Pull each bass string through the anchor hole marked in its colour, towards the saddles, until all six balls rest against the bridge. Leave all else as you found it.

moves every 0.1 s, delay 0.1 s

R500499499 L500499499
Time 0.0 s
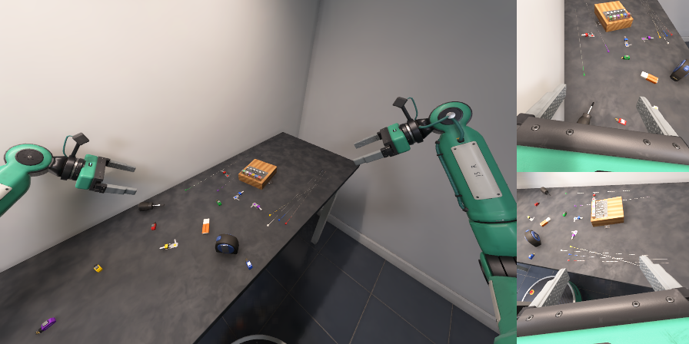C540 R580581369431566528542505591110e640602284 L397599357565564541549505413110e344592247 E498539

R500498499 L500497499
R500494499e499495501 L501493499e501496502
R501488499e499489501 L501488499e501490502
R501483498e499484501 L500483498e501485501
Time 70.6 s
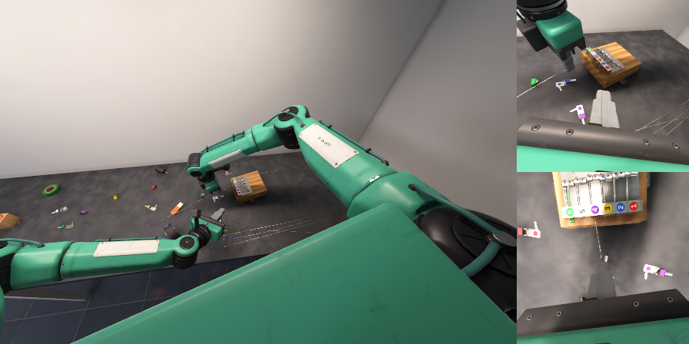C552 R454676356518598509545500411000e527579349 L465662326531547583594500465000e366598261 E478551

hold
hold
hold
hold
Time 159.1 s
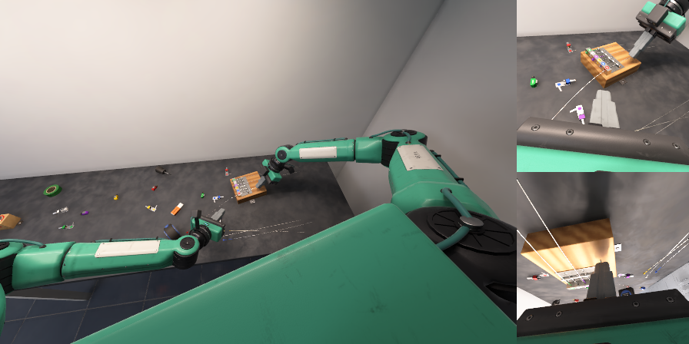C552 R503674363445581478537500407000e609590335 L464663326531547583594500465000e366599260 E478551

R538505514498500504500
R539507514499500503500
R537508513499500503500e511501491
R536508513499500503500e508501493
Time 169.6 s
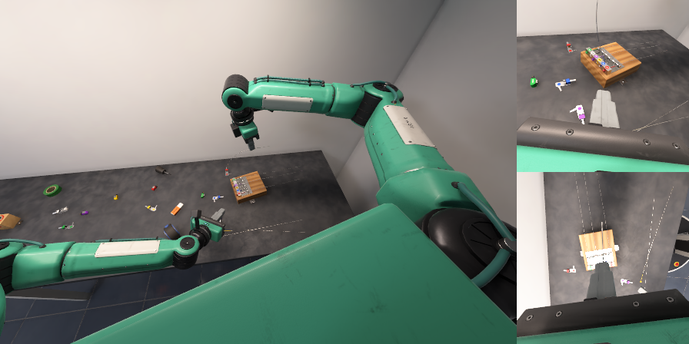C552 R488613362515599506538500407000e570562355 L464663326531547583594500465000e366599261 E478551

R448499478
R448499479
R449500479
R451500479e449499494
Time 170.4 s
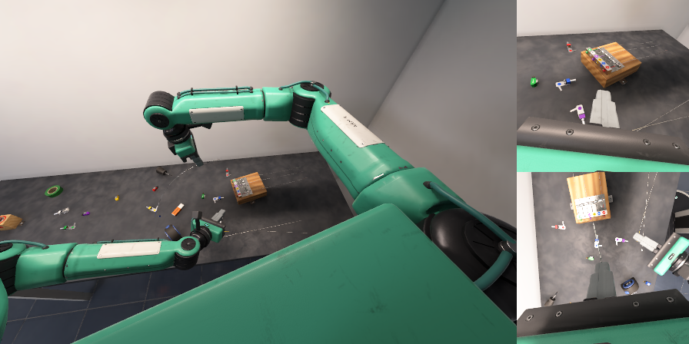C552 R445616345515599506538499408000e527565352 L465665326531547583594500465000e367600260 E478551

R471506488
R476506490
R482506492
R488505494
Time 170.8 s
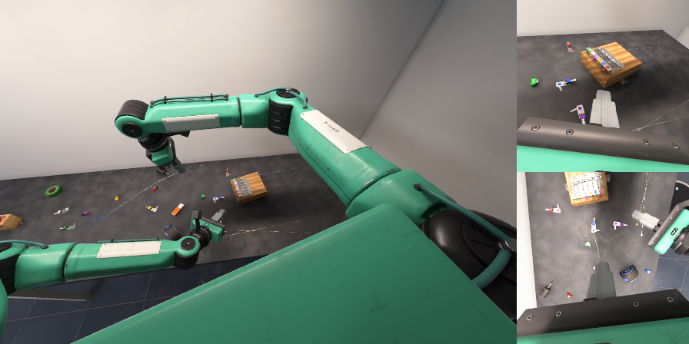C552 R432619340515599505538499407000e516566347 L465665326531547583594500465000e367600260 E478551

R495503496
hold
hold
hold
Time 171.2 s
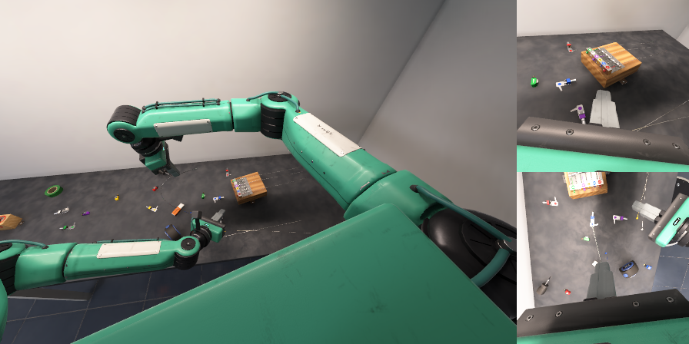C552 R430621338515599506538500408000e514567346 L465665326531547583594500465000e367600260 E478551

hold
hold
hold
R503499500
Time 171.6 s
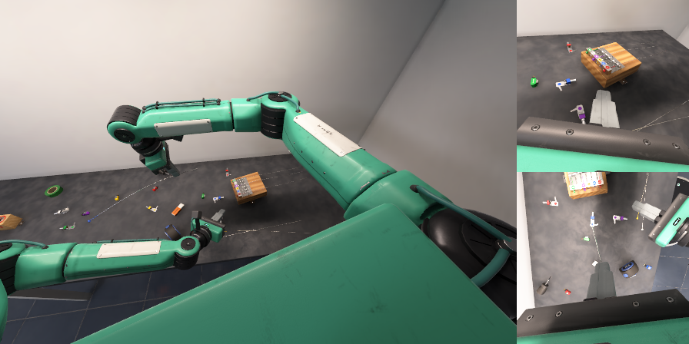C552 R430621338514599506538500408000e514567346 L465665326531547583594500465000e367600260 E478551

hold
hold
hold
hold
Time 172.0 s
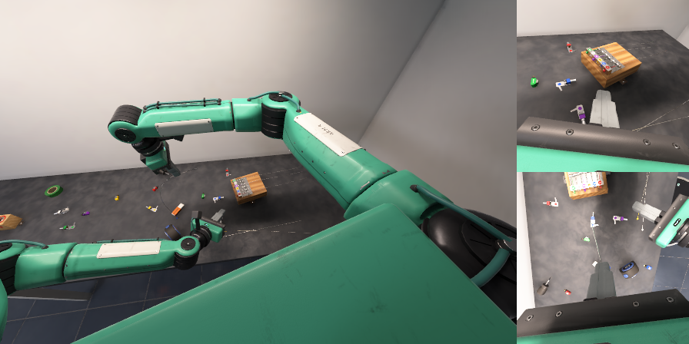C552 R430621339514599506538500408000e515567346 L465665326531547583594500465000e367600260 E478551

hold
hold
hold
hold
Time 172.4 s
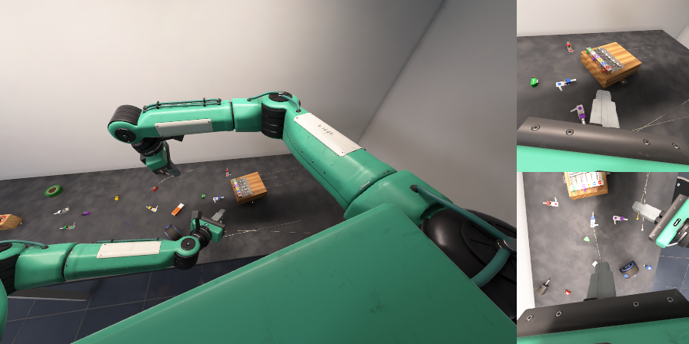C552 R430621339514599506538500408000e515567346 L465665326531547583594500465000e367600260 E478551

hold
hold
hold
hold
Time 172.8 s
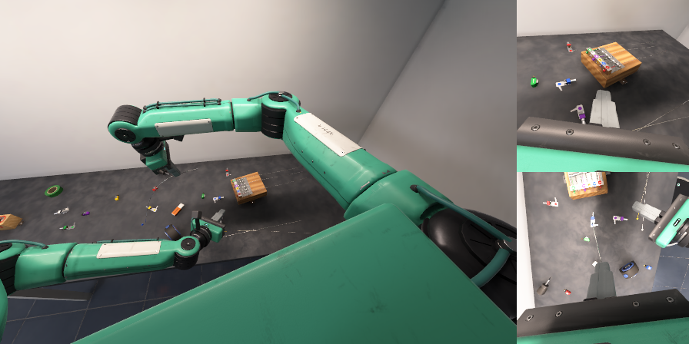C552 R430621339514599506538500408000e515567346 L465665326531547583594500465000e367600260 E478551

hold
hold
hold
hold
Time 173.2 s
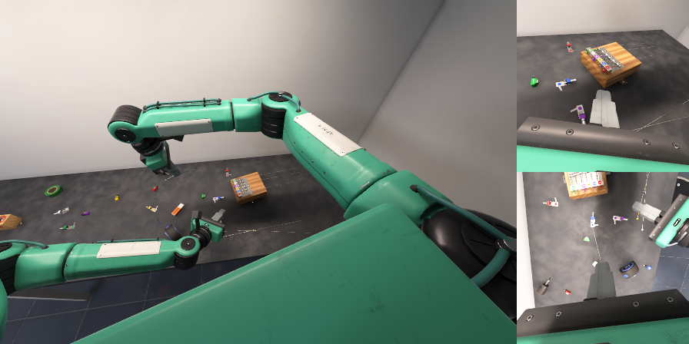C552 R430621339514599506538500408000e515567346 L465665326531547583594500465000e367600260 E478551

hold
hold
hold
hold
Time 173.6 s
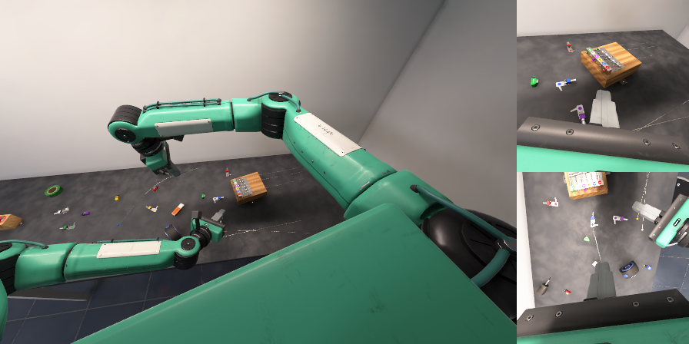C552 R430621339514599506538500408000e515567346 L465665326531547583594500465000e367600260 E478551

hold
hold
hold
hold
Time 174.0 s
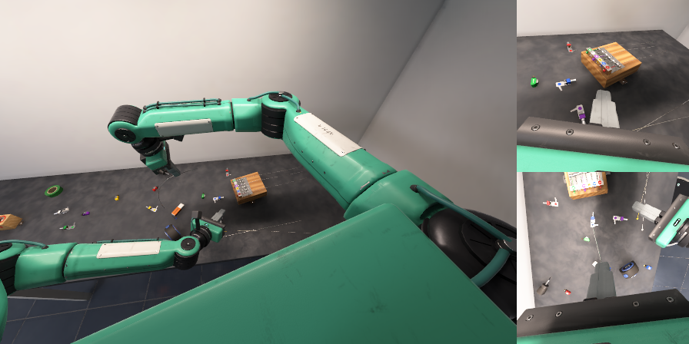C552 R430621339514599506538500408000e515567346 L465665326531547583594500465000e367600260 E478551

hold
hold
hold
hold
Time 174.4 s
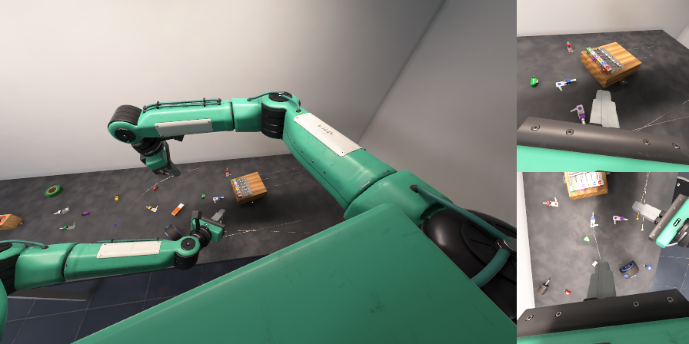C552 R430621339514599506538500408000e515567346 L465665326531547583594500465000e367600260 E478551

R501502499
R501507499501500499500
R501515498501502499500
R500522498501503499500
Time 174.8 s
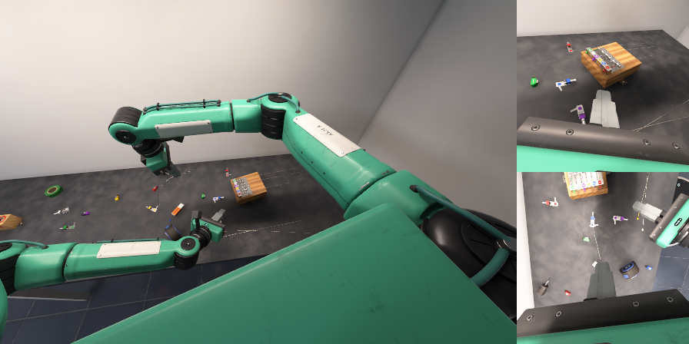C552 R430623338515599506538500407000e514569346 L465665326531547583594500465000e367600260 E478551

R503528500501503498500
R507531501501502497500
R513531504501501497500
R518531505501501497500
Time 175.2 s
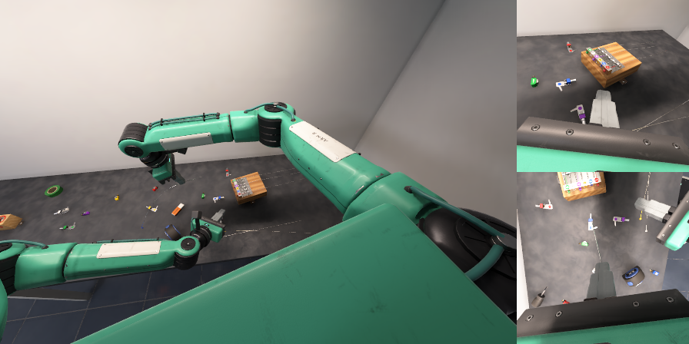C552 R431636339519598507534500406000e514576344 L465665326531547583594500465000e367600260 E478551

R522531507502501497500e510513502
R524531508502500497500e512511503
R525532509501500497500e515512503
R527534509501500497500
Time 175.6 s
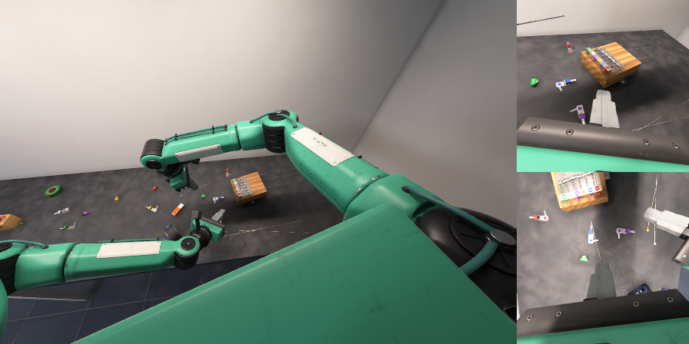C552 R440651342524597509533500406000e519582346 L465664326531547583594500465000e367600260 E478551

R526533509501500498500
R524532508501500498500
R522530507
R520528506500500499500
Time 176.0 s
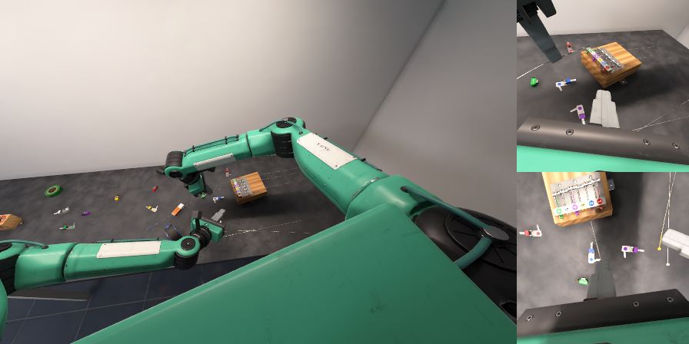C552 R451666346528596510533500406000e526589346 L465664326531547583594500465000e367600260 E478551

R515525505
R512523504
R508519502501500500500
R505515500
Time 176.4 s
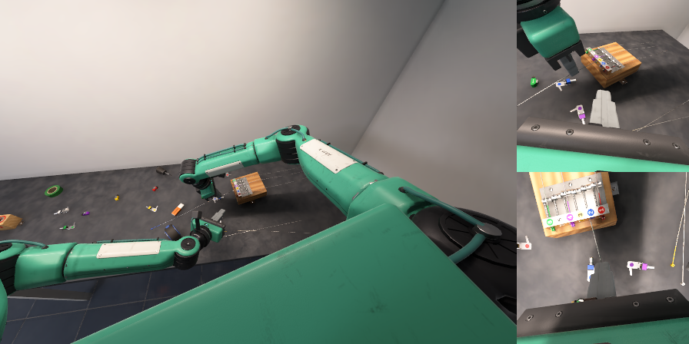C552 R457677349528595510533500406000e529594345 L465664326531547583594500465000e367600260 E478551

R502509500
R501504500
R501501499
hold
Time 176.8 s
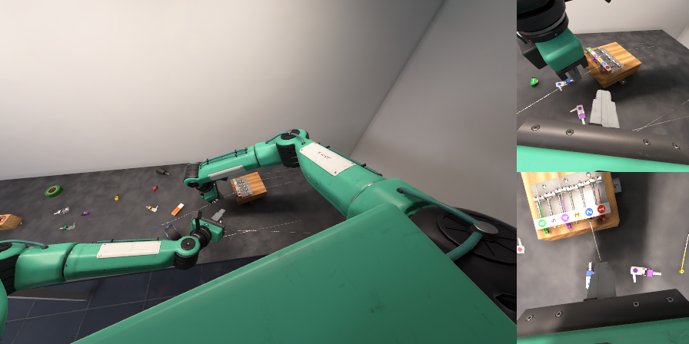C552 R457681349528595510533500406000e529595345 L465664326531547583594500465000e367600260 E478551

hold
hold
hold
hold
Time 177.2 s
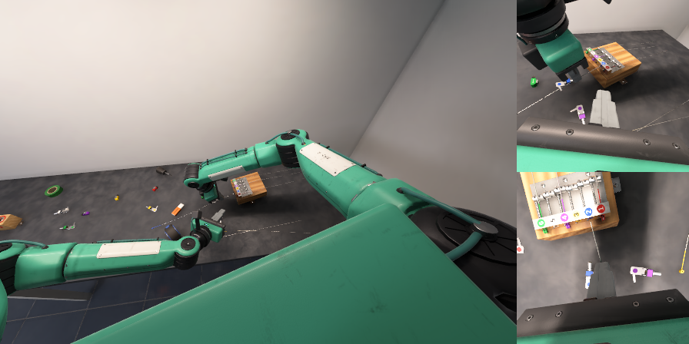C552 R457681349528595510533500406000e529595345 L465664326531547583594500465000e367600260 E478551

hold
hold
hold
hold
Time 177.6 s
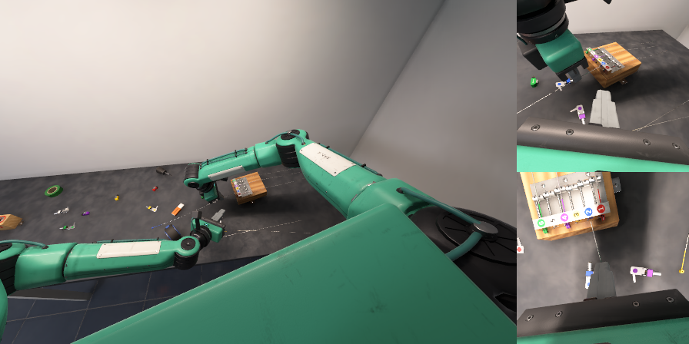C552 R457681349528595510533500406000e529595345 L465664326531547583594500465000e367600260 E478551

R503499499
R503498499
R502498499
hold
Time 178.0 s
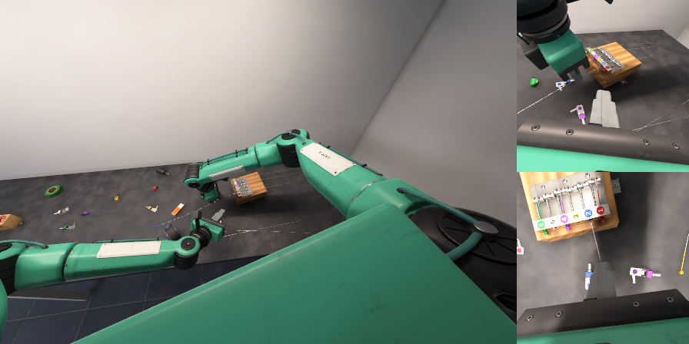C552 R458681349528595510533500406000e530595345 L465664326531547583594500465000e367600260 E478551

hold
hold
R502499499
R502499500
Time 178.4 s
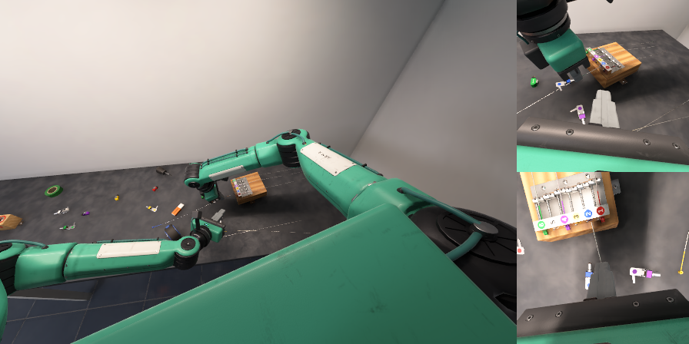C552 R458681349528595510533500406000e530595345 L465664326531547583594500465000e367600260 E478551

R503499501
R504499501e499497501
R505499501
R505499501
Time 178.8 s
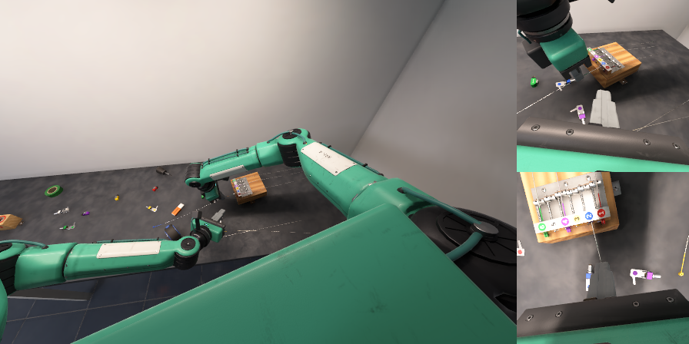C552 R459681350528595510533500406000e531594345 L465665326531547583594500465000e367600260 E478551

hold
hold
hold
hold
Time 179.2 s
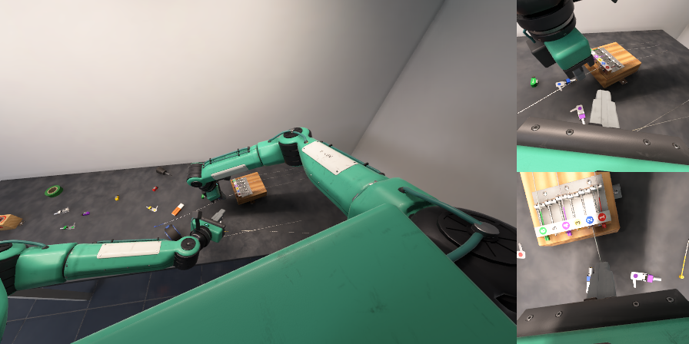C552 R460681350528595510533500406000e531594346 L465665326531547583594500465000e367600260 E478551

hold
hold
hold
hold
